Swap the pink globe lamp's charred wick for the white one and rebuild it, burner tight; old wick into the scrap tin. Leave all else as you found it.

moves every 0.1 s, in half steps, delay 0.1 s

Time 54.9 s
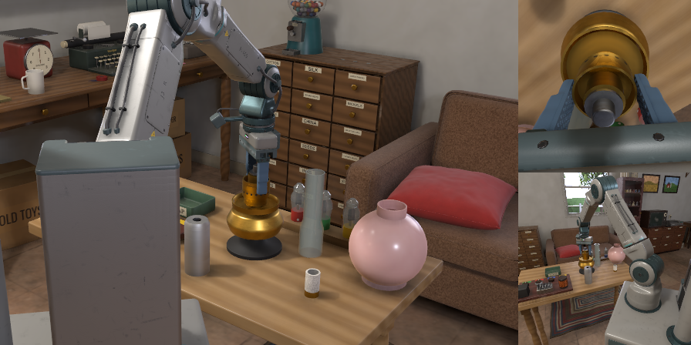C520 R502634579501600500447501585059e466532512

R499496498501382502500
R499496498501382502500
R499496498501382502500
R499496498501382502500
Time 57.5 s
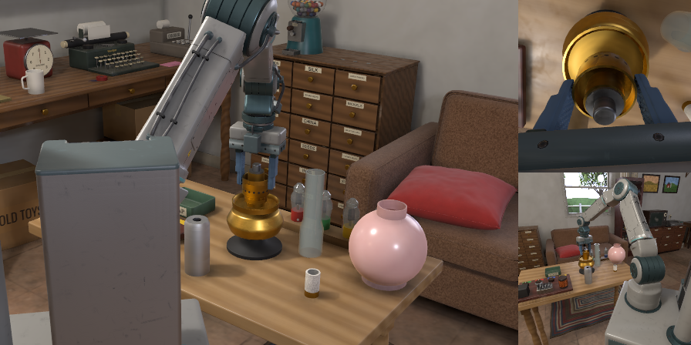C520 R502634579500600500595500467059e492534502

R499424498
R500416500500504500500
R498428511500526500500
R495446522498552501500
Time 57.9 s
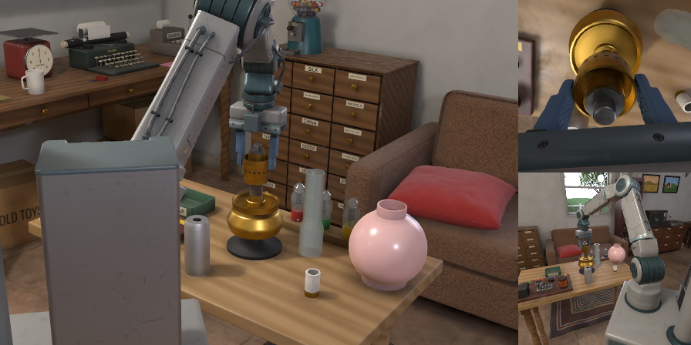C520 R502618580500600500594500465059e489530498

R490464533498570501500
R488474536498576501500
R487484539500578500500
R489492542500578500500
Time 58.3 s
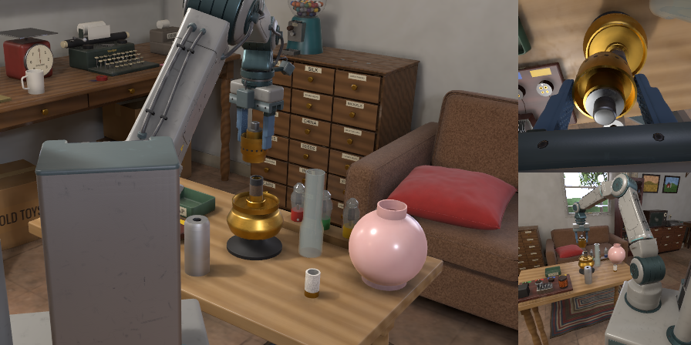C520 R500611586499600500565500424059e485531503

R489502542500576500500
R489510542500576500500
R488520541499576498500
R488530541500576500500
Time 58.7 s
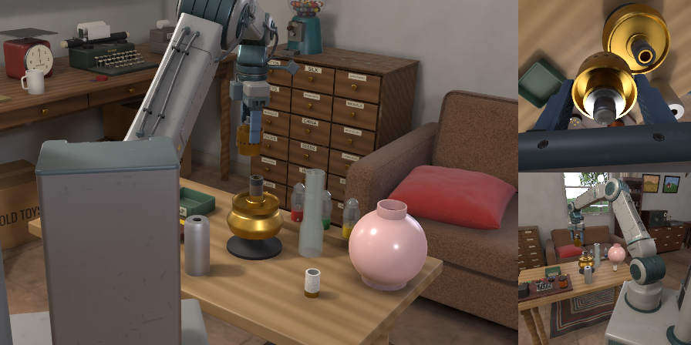C520 R498612595500600500515500401059e481536512

R488548541500574500500
R490564540498574501500
R489584535498570501500
R492600531500562500500
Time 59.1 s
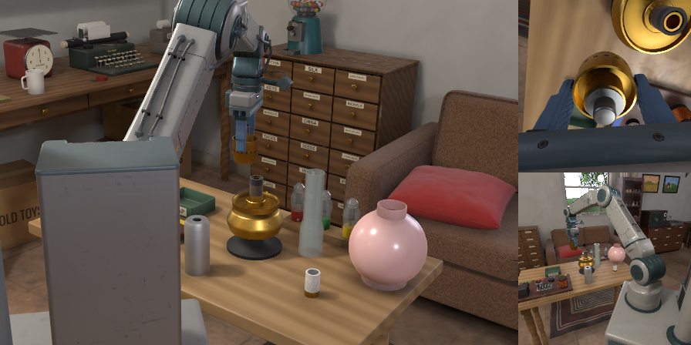C520 R495623604500600500462500407059e479544522

R493610523502550499500
R495610515500536500500
R495604508500520500500
R499594506
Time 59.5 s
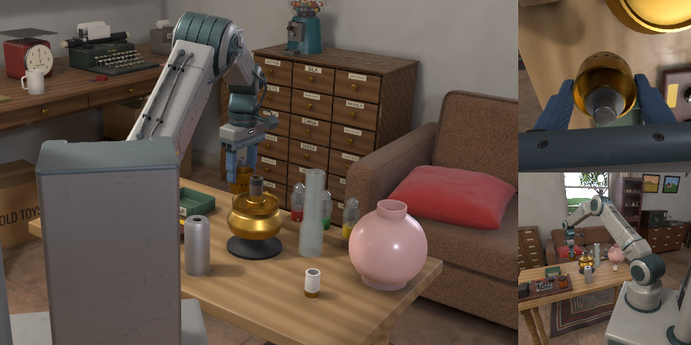C520 R494646608500600500434500424059e478553530

R499570503
R500548500
R499532498
R499528498
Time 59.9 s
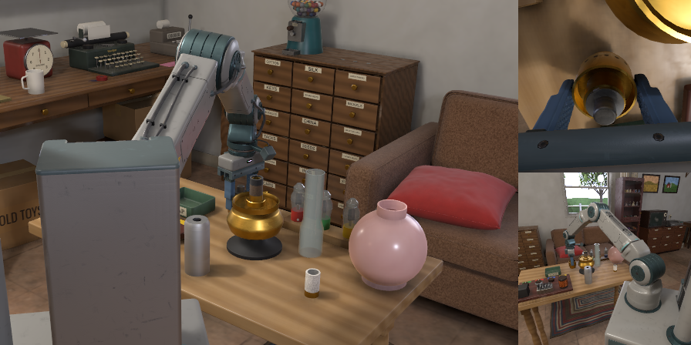C520 R493660609500600500434500425059e479559533

R500516500
R502504499500502500526
hold
hold
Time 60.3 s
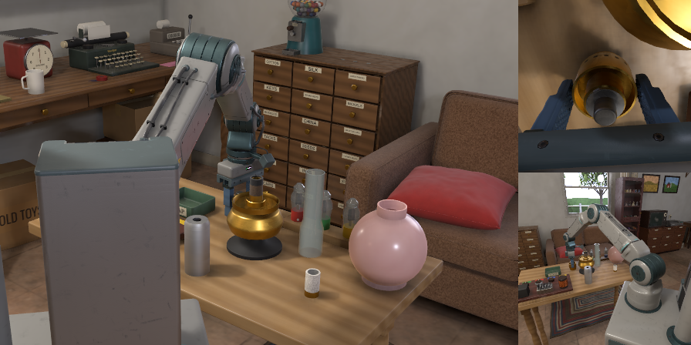C520 R493663608500600500433500426085e479560534

hold
hold
R500500500
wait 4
R500502500
hold
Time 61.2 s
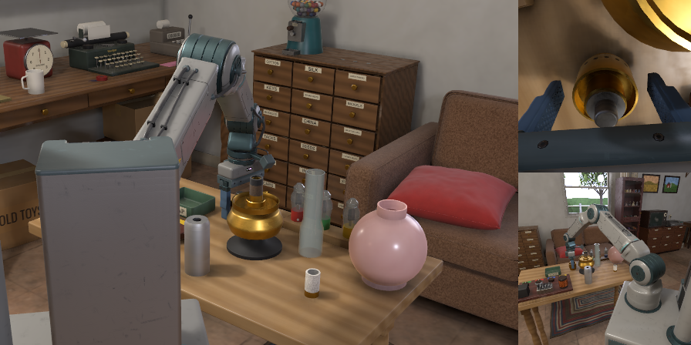C520 R493663608500600500433500426085e479560534

hold
hold
R500472500
R500440500
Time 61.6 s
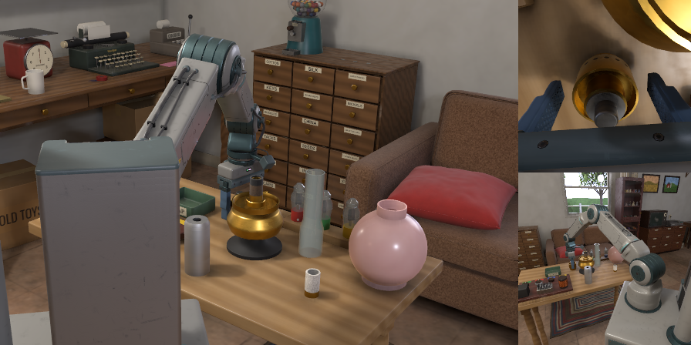C520 R493663608500600500433500426085e479559533

R501410497500502500500
R501398494500506500496
R502390489500512500500
R506388480500520500493
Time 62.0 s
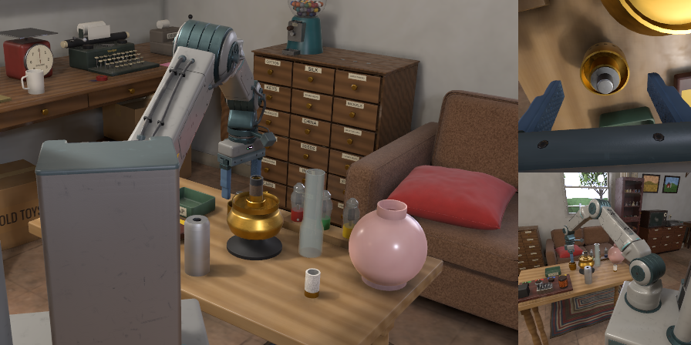C520 R494644608500600500431500428081e477549527

R509392466498530501500
R512400452498542501490
R516422435498554501500
R521448421499566498492
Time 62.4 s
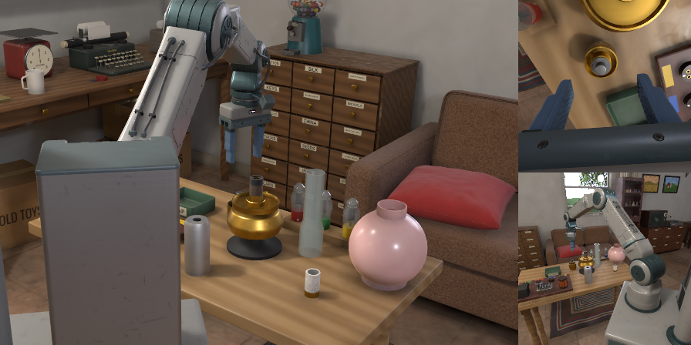C520 R496622600500600501415500447064e474537516

R523486412499570498500e488448436
R521512413498570501500
R519528426498562501500
R514530444498548501500
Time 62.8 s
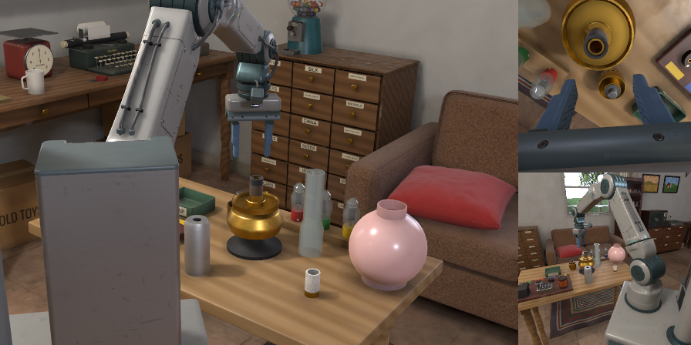C520 R501620582500600500400500495056e472528505

R506520468498528501500
R502508489
hold
hold
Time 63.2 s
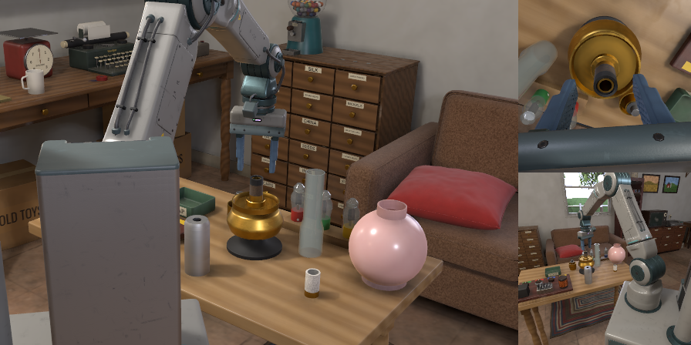C520 R502624576499600500401499512056e472527503

hold
hold
R503516512
R504532521
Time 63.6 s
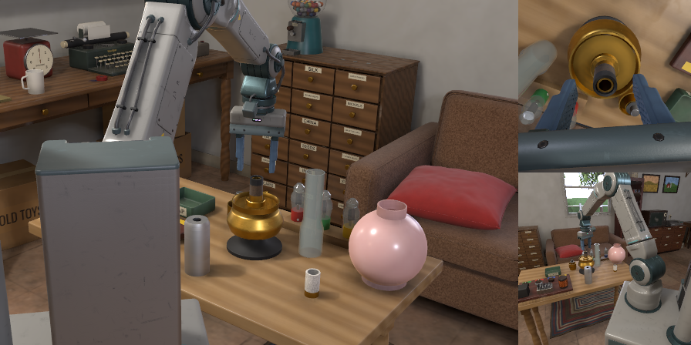C520 R502624577500600500401500512056e472528504

R502540518
R500538507
R500532500
R502528499
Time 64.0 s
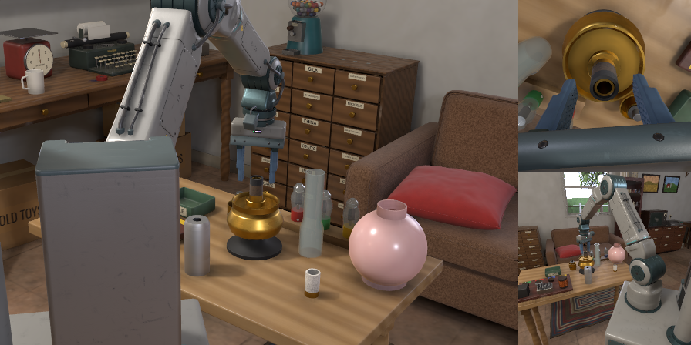C520 R502632580500600500401500512056e473531509

hold
R499504498
hold
R500500500500500500468
